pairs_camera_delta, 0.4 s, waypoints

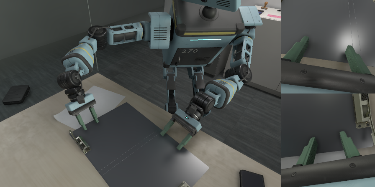R -219 131 839, 32 90 29, -71 44 -56, 50. L 123 186 778, -67 73 -12, -64 -48 60, 80. Camera 645, 0 -78 -62

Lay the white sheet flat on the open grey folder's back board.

R: position x=-25 y=-26 z=+11 rotation rx=-1.1 ry=+9.0 rz=+6.3 grip=+39 | L: position x=+1 y=+3 z=+2 rotation rx=+0.5 ry=-0.2 rz=-0.5
